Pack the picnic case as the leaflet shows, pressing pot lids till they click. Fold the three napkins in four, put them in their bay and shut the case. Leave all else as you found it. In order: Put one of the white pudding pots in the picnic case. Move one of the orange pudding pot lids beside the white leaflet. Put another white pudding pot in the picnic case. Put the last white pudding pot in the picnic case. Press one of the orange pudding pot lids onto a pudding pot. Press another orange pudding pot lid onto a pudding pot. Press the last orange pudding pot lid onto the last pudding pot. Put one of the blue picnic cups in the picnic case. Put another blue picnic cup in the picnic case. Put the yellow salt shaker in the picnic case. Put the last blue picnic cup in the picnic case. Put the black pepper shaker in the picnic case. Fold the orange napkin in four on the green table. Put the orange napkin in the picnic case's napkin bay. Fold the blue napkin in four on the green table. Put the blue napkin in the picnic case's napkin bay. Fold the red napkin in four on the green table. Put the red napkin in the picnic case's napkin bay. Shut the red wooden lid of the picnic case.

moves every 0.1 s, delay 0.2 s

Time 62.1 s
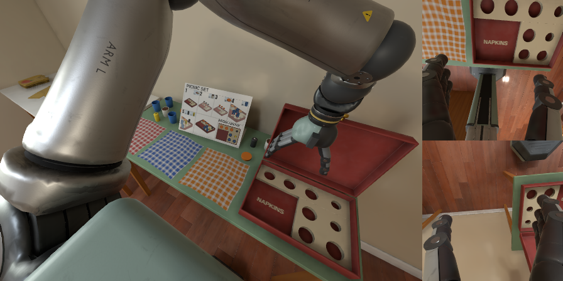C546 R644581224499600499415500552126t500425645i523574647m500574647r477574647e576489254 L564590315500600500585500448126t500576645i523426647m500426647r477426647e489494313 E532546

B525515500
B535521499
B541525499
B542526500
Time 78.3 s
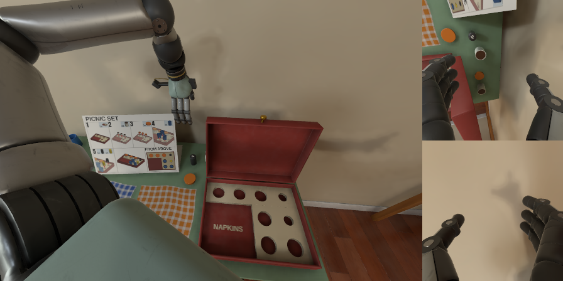C546 R729613309522540589467589468089t500445645i523553647m500553647r477553647e629579236 L479585375510597522517476596110t500564645i523437647m500437647r477437647e406517324 E532546

R534491462481500469500e508499482
R538484461480499464500e507499482
R534479467479497463500e506500484
R528476474479494464500e505499485
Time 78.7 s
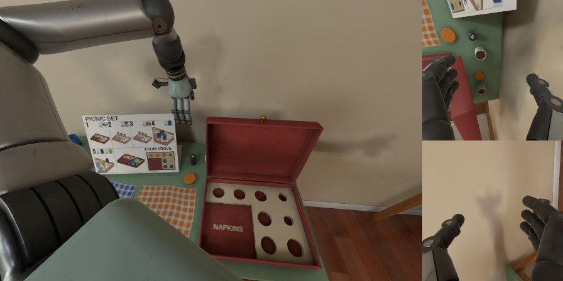C546 R742611295541552575504581442089t500445645i523553647m500553647r477553647e631580230 L479585375510597522517476596110t500564645i523437647m500437647r477437647e406517324 E532546

R522475480478492464500e505500485
R516477487478490465500e504501485
R510478493477487466500e504500486
R503481501478485468500e503499487
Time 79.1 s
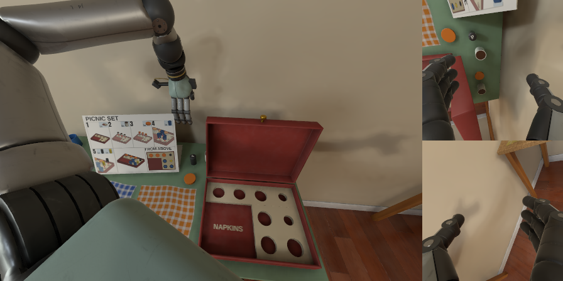C546 R753601287560547565549542424089t500445645i523553647m500553647r477553647e633580223 L479585375510597522517476596110t500564645i523437647m500437647r477437647e406517324 E532546

R497471513483484468500e503497489
R489454528492484469500e503495491
R479440541499482470500e504492494
R466441549502479472500e504491496
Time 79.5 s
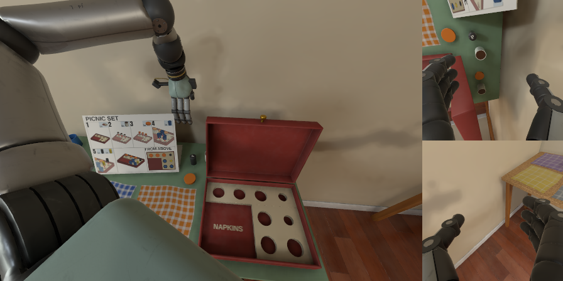C546 R752588293565533569574493433089t500445645i523553647m500553647r477553647e635580218 L479585375510597522517476596110t500564645i523437647m500437647r477437647e406517325 E532546

R454451550502477476500e503491496
R444464548502474480500e502490496
R438477543502473484500e504490497
R439486535502474490500e502489496
